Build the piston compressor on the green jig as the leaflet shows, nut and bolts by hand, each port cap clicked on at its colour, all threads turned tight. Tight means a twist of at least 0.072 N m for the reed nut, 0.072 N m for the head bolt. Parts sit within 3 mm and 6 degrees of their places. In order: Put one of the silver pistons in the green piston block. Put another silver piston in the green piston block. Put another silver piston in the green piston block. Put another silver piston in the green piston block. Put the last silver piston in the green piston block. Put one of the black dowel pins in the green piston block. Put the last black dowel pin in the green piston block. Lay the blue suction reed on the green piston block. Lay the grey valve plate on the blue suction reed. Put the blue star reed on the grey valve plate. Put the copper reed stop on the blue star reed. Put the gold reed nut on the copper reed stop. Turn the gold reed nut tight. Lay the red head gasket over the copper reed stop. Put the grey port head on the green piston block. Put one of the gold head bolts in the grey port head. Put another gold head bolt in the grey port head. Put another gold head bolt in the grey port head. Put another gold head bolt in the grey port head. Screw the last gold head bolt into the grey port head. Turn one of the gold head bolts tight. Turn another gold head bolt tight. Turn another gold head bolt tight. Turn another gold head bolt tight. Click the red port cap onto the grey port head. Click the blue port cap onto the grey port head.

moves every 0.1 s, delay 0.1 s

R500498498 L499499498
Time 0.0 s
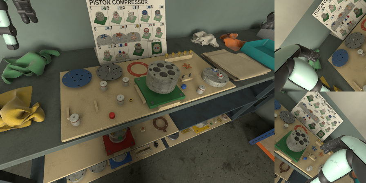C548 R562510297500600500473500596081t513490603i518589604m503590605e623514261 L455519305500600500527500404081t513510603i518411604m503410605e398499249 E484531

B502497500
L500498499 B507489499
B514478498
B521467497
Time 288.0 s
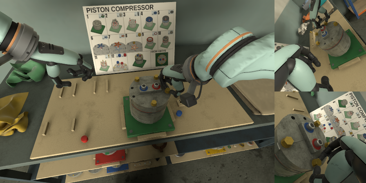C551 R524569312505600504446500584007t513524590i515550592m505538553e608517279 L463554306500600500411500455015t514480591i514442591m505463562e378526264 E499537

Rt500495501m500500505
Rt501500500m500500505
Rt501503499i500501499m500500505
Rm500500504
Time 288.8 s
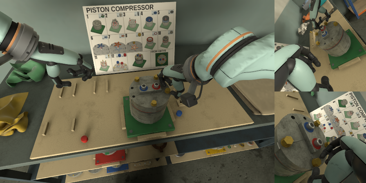C551 R525569312505600504446500584012t514522590i514557591m505536562e608517278 L463554306500600500411500455015t514480591i514442591m505463562e378526264 E499537

R520496520500505501500
R530506530500506501500
R534511535500507501500
R535512536500507500500
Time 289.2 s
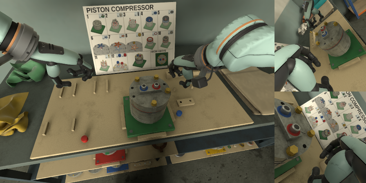C551 R536570325504600502454500589012t514522590i514557591m505536562e614520273 L463554306500600500411500455015t514480591i514442591m505463562e378526264 E499537

R535511535500507500500
R534511535500507501500
R534511535500507501500
R534511535501507500500
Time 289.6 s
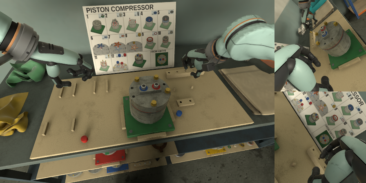C551 R550575339503600501462500592012t514522590i514557591m505536562e617524272 L463554306500600500411500455015t514480591i514442591m505463562e378526264 E499537

R534513535501507500500
R533514535500507501500e496510508
R533515535500507501500e493509511
R532517534501507500500
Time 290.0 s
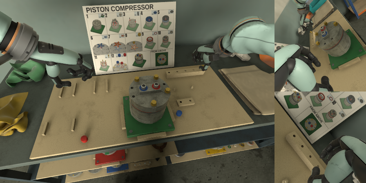C552 R565581355501600500472501596012t514522590i514557591m505536562e616528273 L463554306500600500411500455015t514480591i514442591m505463562e378526264 E499537

R531518532501508500500
R529519530501507501500
R523516524501505501500
R516511517501504500500
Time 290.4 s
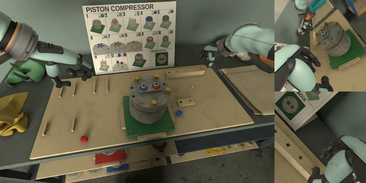C552 R580591370500600499482501598012t514522590i514557591m505536562e612535279 L463554306500600500411500455015t514480591i514442591m505463562e378526264 E499537

R508504509
hold
hold
hold
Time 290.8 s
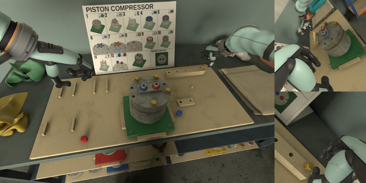C552 R582592373500600500484500599012t514522590i514557591m505536562e611537281 L463554305500600500411500455015t514480591i514442591m505463562e378526264 E499537

hold
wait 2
R498498499
hold
hold
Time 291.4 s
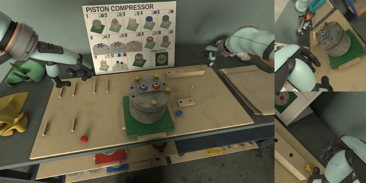C552 R582592373500600500484500599012t514522590i514557591m505536562e611536281 L463554306500600500411500455015t514480591i514442591m505463562e378526264 E499537

hold
R500504498500502500500
R501510497500503500500
R501511498500502500500
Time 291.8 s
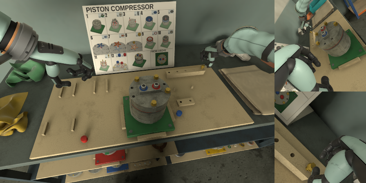C552 R582595373500600500487500599012t514522590i514557591m505536562e611537281 L463554306500600500411500455015t514480591i514442591m505463562e378526264 E499537

R500509498
R500505498
hold
R500498499
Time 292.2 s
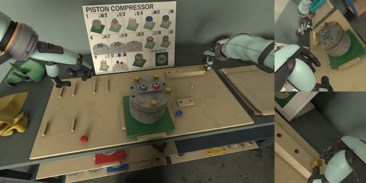C552 R582598372500600500487500599012t514522590i514557591m505536562e611539281 L463554306500600500411500455015t514480591i514442591m505463562e378526264 E499537

Rt500502500i500498500
Rt500505500i500495500
hold
Ri500495500
Rt500499500i500495500
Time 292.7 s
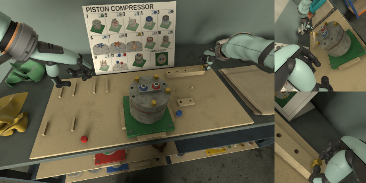C552 R582598372500600500487500599007t514525591i515553591m505536562e611539281 L463554306500600500411500455015t514480591i514442591m505463562e378526264 E499537

Rt500497500i500495500
Ri500495500
Ri501495500
Ri501495500
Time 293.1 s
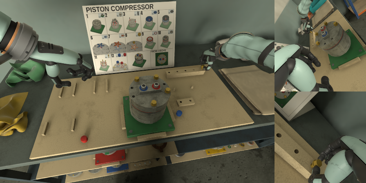C552 R582598373500600500487500599006t514523591i515548592m505536562e611539281 L463554306500600500411500455015t514480591i514442591m505463562e378526264 E499537

Rt500502499i500498499
Rt501506498i501497497m500500498
Rt501508497i501494495m500500497
hold
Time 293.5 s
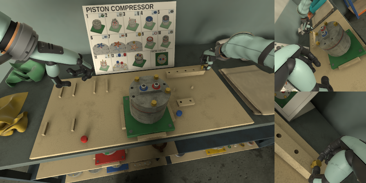C552 R582598372500600500487500599004t514525590i516548592m505536561e611539281 L463554306500600500411500455015t514480591i514442591m505463562e378526264 E499537

Rt501506498i502491496m500500497
Rm500500497
Ri501491495
Rm500500497
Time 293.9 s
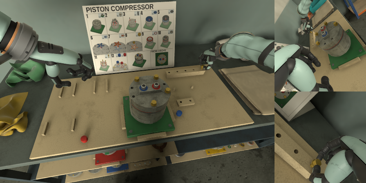C552 R582597373500600500487500599004t514525591i517548593m505536557e611539281 L463554306500600500411500455015t514480591i514442591m505463562e378526264 E499537

hold
R500497498
R500494498m500500498
R500489499
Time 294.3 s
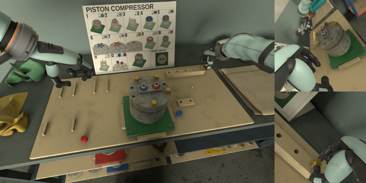C552 R582597372500600500487500599004t514525591i515548593m506536555e611539281 L463554306500600500411500455015t514480591i514442591m505463562e378526264 E499537

R500484499
R500480498m500501499
R499477498
R495474495500498500500
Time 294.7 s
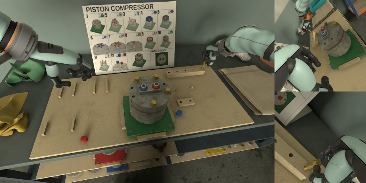C552 R582589372500600500487500599004t515526590i515547593m506537553e611535280 L463554305500600500411500455015t514480591i514442591m505463562e378526264 E499537

R489471490500494500500
R482465485500490500500
R476459481500487500500e501483496
R473456478499486500500e500480495
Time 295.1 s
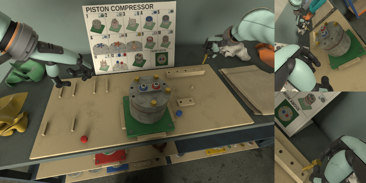C552 R576577368500600500476500597004t515526590i515547593m506537553e613531278 L463554306500600500411500455015t514480591i514442591m505463562e378526264 E499537

R473455478499485500500
R473457478499485500500
R472457477499485501500
R468462475499484501500
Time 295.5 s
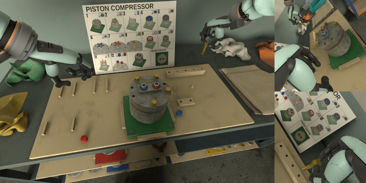C552 R564558358501600500455500589004t515526590i515547592m506537553e613523275 L463553305500600500411500455015t514480591i514442591m505463562e378526264 E499537

R464468472500484500500
R461478469500484500500
R458488466499484501500
R457494466499485501500
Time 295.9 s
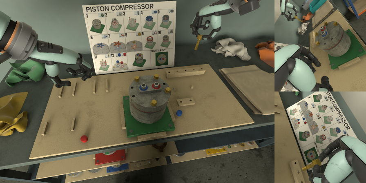C552 R548547346501600501435500576004t515526590i515547592m506537553e612518275 L463553305500600500411500455015t514480591i514442591m505463562e378526264 E499537

R457497466499485500500
R456498465499485500500
R456499465499485501500e486495511
R457499465499485501500
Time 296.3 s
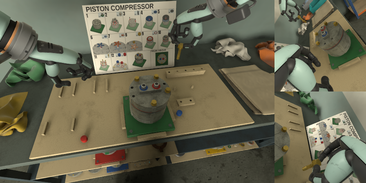C552 R529546331501600500420501560004t515526590i515547592m506537553e609516278 L463553305500600500411500455015t514480591i514442591m505463562e378526264 E499537

R457498465500485501500
R456499465500485501500
R457501466499485501500
R461509469499484501500
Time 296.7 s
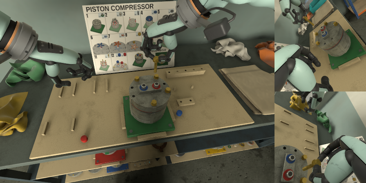C552 R510546317501600500408500540004t515526590i515547592m506537553e601514283 L463554306500600500411500455015t514480591i514442591m505463562e378526264 E499537

R467519473500483500500
R481524483500486500500
R493523492500491501500
R499514497500495501500t499504498i501493496
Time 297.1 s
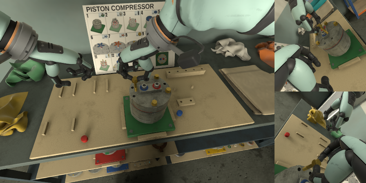C552 R498555308501600500402501519004t515526590i515547592m506537553e593518290 L463554306500600500411500455015t514480591i514442591m505463562e379526264 E499537

Rt499502499i501495497
Rt499501499i501496497m500500501
hold
Rm500500502
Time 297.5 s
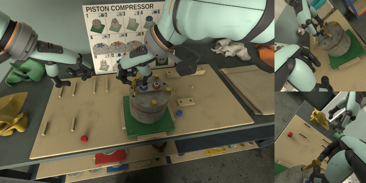C552 R498557307500600500401500516004t514525590i515547592m506537553e592521291 L463553305500600500411500455015t514480591i514442591m505463562e378526264 E499537

hold
R502499500
hold
R502499499
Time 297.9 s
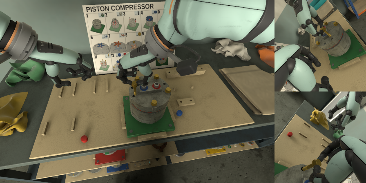C552 R498557307500600500401500516004t514525590i516547592m506537555e593521291 L463554305500600500411500455015t514480591i514442591m505463562e378526264 E499537

hold
hold
hold
R499501499502500503500
R498503498504500506500
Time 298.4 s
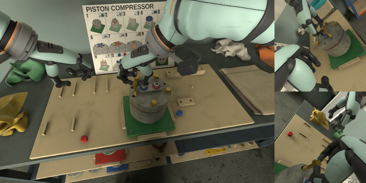C552 R498558307500600500401500516004t514525590i516547592m506537555e593521291 L463554305500600500411500455015t514480591i514442591m505463562e378526264 E499537

R499502498503500505500
R500501499
R500502500
R500504499
